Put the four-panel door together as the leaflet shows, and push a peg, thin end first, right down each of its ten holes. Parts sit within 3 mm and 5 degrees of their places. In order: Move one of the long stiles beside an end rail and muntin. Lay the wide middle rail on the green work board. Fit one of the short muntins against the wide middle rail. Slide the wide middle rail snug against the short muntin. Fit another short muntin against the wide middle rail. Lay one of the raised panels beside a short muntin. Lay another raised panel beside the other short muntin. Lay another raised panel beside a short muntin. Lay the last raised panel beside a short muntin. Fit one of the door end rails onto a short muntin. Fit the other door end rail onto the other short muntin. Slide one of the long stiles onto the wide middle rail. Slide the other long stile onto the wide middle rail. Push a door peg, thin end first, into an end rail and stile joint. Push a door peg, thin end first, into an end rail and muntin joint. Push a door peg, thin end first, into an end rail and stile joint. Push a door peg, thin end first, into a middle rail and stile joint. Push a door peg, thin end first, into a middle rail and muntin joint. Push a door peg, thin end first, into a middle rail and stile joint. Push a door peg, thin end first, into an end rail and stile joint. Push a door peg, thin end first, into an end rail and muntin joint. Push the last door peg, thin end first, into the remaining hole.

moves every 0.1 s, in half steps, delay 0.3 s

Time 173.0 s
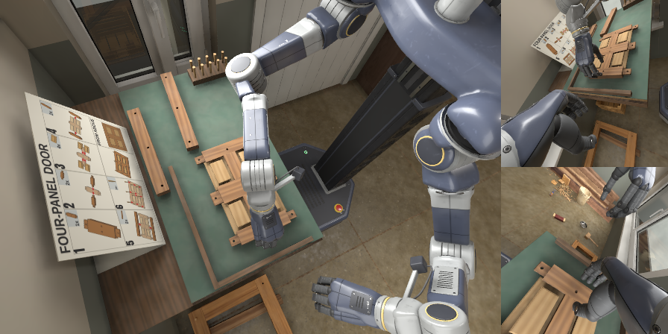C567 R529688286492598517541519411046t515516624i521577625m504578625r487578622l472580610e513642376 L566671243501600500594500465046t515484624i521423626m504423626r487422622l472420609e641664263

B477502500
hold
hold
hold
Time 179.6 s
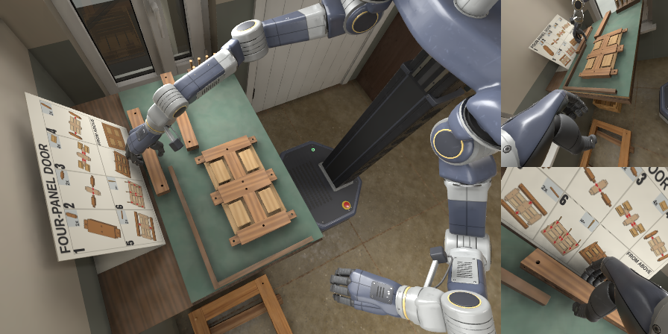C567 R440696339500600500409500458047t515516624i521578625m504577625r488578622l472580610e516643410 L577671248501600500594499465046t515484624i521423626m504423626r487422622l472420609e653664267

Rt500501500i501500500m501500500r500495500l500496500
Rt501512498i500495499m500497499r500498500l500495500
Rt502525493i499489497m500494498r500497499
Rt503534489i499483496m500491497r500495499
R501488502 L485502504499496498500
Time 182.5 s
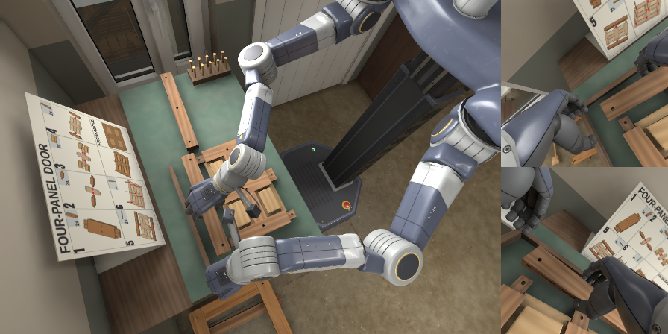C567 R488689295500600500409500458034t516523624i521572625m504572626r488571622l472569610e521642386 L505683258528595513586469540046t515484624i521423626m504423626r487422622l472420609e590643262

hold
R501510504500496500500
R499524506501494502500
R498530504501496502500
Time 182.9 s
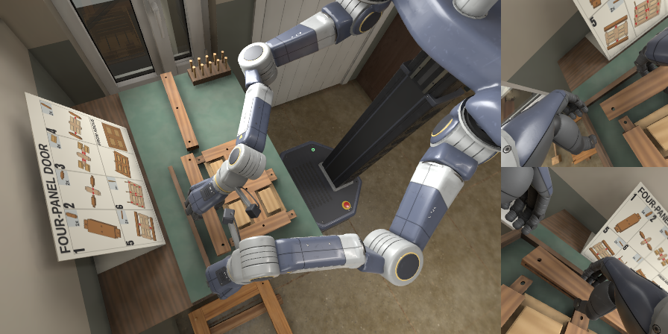C567 R488689295500600500409500458034t515523624i521572625m504572626r488572622l472569610e521642386 L505683257528595513586469540046t515484624i521423626m504423626r487422622l472420609e590643262

R500526503500498500500
R502514503
R502502503
hold
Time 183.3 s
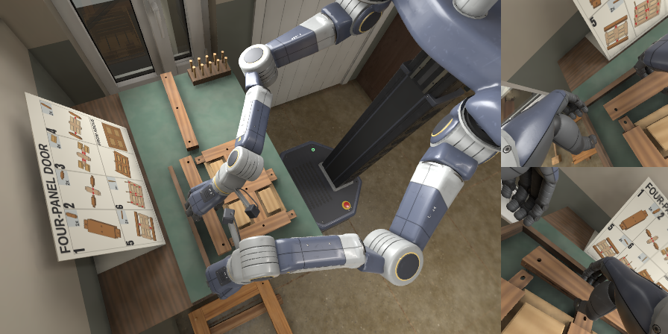C567 R488694296500600500410500455034t515523624i521572625m504572626r488572622l472569610e522644387 L505683258528595513586469540046t515484624i521423626m504423626r487422622l472420609e590643262

hold
hold
R501500502t499517496i499491498m500494498r500497499 L494502518
R500498503500500497500t501500500i500499500m500499500r500499500 L488506533
R496494501506502485500t500499500i500502500m500502500r500502500l500502500 L483508539
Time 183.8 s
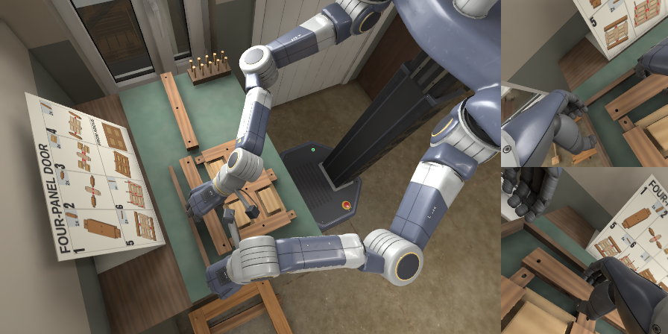C567 R488696296500600500411500455034t515523624i521572625m504572626r488572622l472569610e522645387 L505683258528595513586469540046t515484624i521423626m504423626r487422622l472420609e590643262

R492492499515504470500t500498500i500503500m500503500r500503500l500503500 L483506539
R490490497518504465500t500498500i500504500m500504500r500505500l500505500 L488506533
R491490502515504468500t500495500i500505500m500507500r500505500l500510500 L492506525
R484496531509502480500t500496500i500502500m500508500r500503500 L487506528
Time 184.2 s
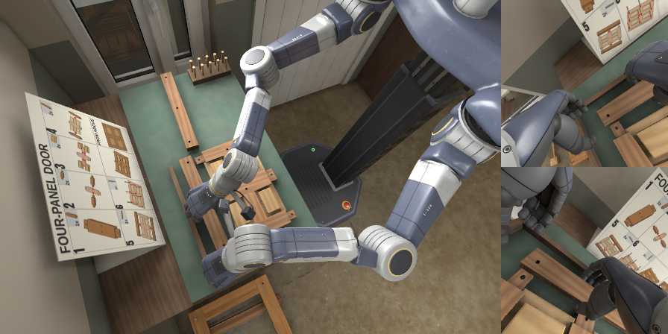C567 R487696296508600504411509456038t516520624i521573625m504573626r488573622l472570610e523644385 L501684264528595513586469540046t515484624i521423626m504423626r487422622l472420609e587644264

R470500565504500492500t500498500m500509500 L481508538
R457504590m499508501e463518576 L481508541
R453506601m499507501e465518584 L484508538
R454506603m498505501e474520582 L490516523
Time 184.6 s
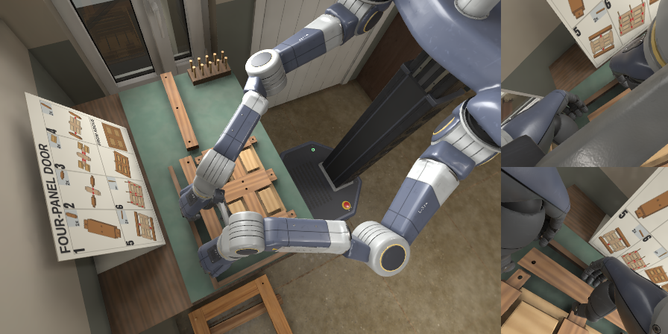C567 R485693299527595513414530459045t515516624i521577625m505575625r488578622l472579610e526636375 L499686270528595513586469540046t515484624i521423626m504423626r487422622l472420609e584645266

R456506599502502499500e481518576 L498526507
R464506583m498506501e489514560 L501526502
R473508565e494510543 L503522500
R491508543m498506502 L507512502
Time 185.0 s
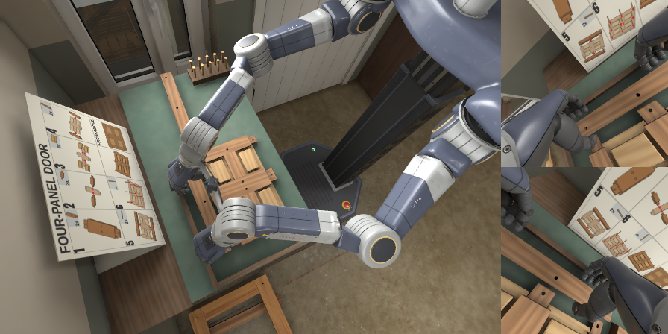C567 R475693319527595512414530459046t515516624i521577625m505578625r488578622l472580610e518641393 L496689276528595513586469540046t515484624i521423626m504423626r487422622l472420609e581645270

R506506526t500501500 L512504506
R514508517 L516502508
R517508515m498501500 L517500509
R519510518m498498500 L517498509
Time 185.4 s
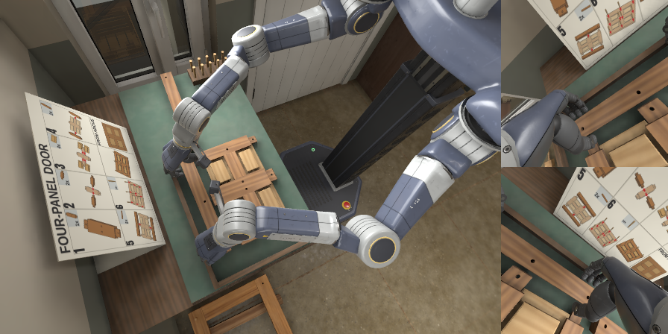C567 R471693329527595512414530459047t515516624i521577625m504579625r488578622l472580610e516643404 L496693276528595513586470540046t515484624i521423626m504423625r487422622l472420609e582648270

R520508515m499496500 L517498512
R519498511m501495499 L517498509e508500494
R520498509m502495499 L519498508m501501499
R519498508 L517498509
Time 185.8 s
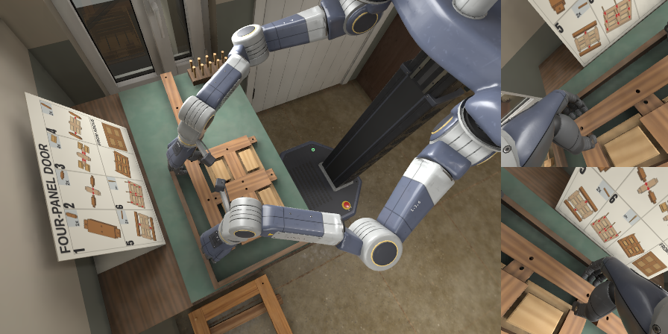C567 R474694332527595513414530459049t515516624i521578625m502583626r488578622l472580610e517645408 L499694278528595513586469540047t515484624i521422626m504422626r487422622l472420609e585650269

R517498509 L517498509
R516498508 L515498506
R512498506 L512498506
R508488504498500504500 L508488504498500504500m499501501
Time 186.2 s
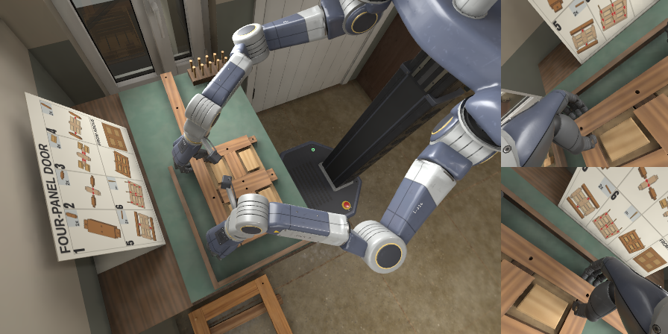C567 R478694334528595513414531460046t515517624i521578625m504578625r488578622l472580610e517647410 L503694280528595513586469540046t515484624i521422626m504422625r487422622l472420609e588651268

R504476502496500511500 L504476502495500509500
R502472503494500515500 L501470502493500513500i500502499
R502474503491500515500 L502474503492500516500
R501484502495500509500e499496511 L501484502496500511500
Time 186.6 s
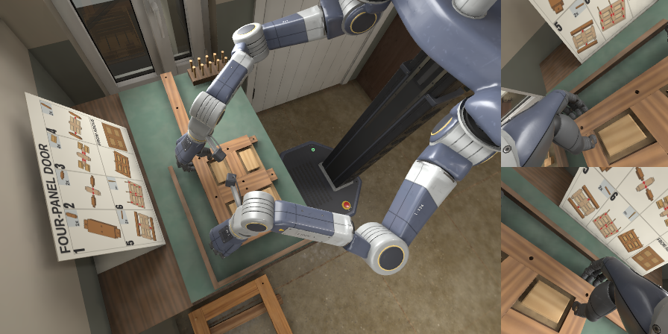C567 R480692335525596512413528460046t515517624i521578625m504578625r488578622l472580610e518648412 L505692280526596512587472540047t515484624i521422626m504422626r487422622l472420609e590652267

hold
Li500499501
R503500500
R502498503t500497500i500503500m500503500r500503500l501503500 L507498502
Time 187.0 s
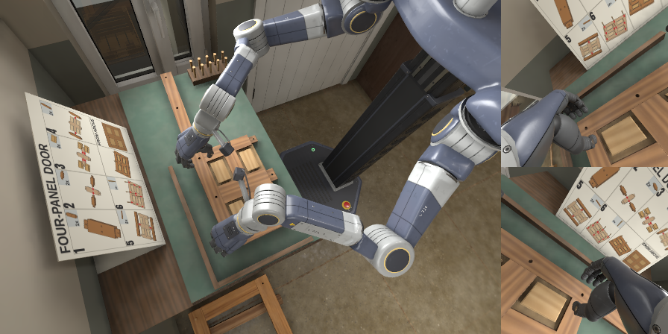C567 R480688335517598508411518459045t515517624i521577625m504577625r488578622l472580610e518648416 L505688281517598508589482541046t515484624i521423625m504423626r487422622l472420609e593653265

R495494522498500501500 L525494506498506504500
R484488544498502504500 L546488509495514509500
R474482567497502505500 L570482514494522515500e572528481
R469480583498502507500 L586480515494528518500e594534484
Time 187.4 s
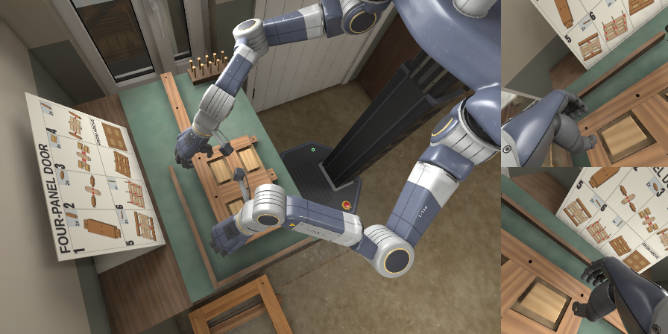C567 R480688335517598508411519459046t515516624i521578625m504578625r488578622l472581610e517647416 L505688280517598508589481541046t515484624i521422626m504423626r487422622l472420609e593653265

R465482591496502508500 L595486516495530519500e608542498
R464490593496502508500 L598490517496530521500e618548513
R464496593498502507500 L599496518498532520500e623550530
R464498590498502507500e527506560 L598500517499532518500e628546549
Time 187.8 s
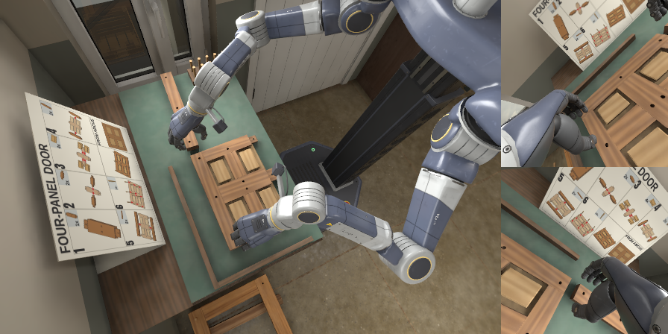C567 R473684351512599506409513460051t515514624i521580625m504580625r488581621l473583610e519649428 L521684283505600501597495525046t515484624i521422626m504423626r487422622l472420609e609660262

R466502586498502507500e528506554 L592500516499530518500e622544569
R468506579498502507500e529510546 L585500514501528517500e610538584
R474508564497502505500e523510533 L568500512501522514500e584522571
R482506542 L543500506502514509500
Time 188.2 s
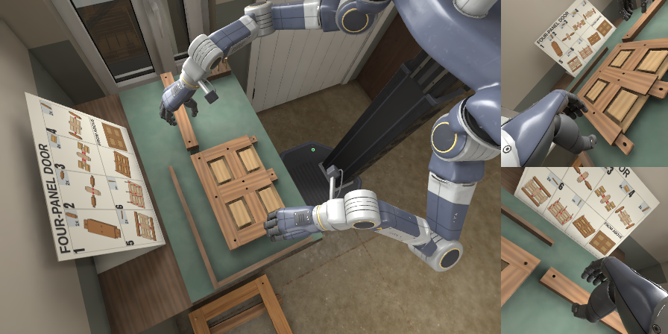C567 R464684371507600503408507461051t515514624i521580625m504580625r488581621l473583610e525651443 L542683286489599499599511501046t515484624i521422626m504423626r487422622l472420609e637671269

R490506526500500503500 L528500503502510506500
R492506522 L524500501501508504500e537488509
R493504523500502503500 L525500503501508504500e548466487
R493504523 L527500504501508504500e559442468
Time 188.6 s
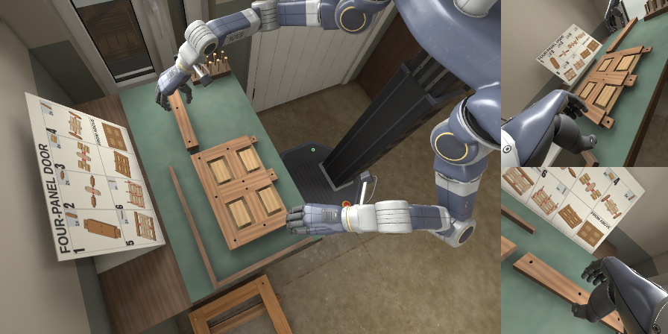C567 R459685383504600501408504462051t515514624i521580625m504580625r488581621l473583610e531653451 L554683289478598502597522487046t515484624i521422626m504423626r487422622l472420609e656676284

R493504523 L525500506502508506500e568402441
R492506525500500503500 L527500504502508506500e569360422
R492512525 L532500505502510506500e558338431
R490518526500502503500 L536500507503510508500e541340452
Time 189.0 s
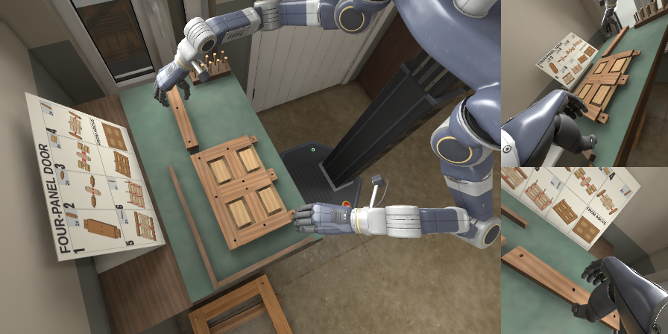C567 R457687388502600501407502462051t515514624i521580625m504580625r488581621l473583610e533654453 L559683290475597504595526481046t515484624i521422626m504423626r487422622l472420609e667669282

R495512519 L526500500e519390472
R499504508498500501500 L510498497e502450486
L503498500501502502500e495478491
Le495482491
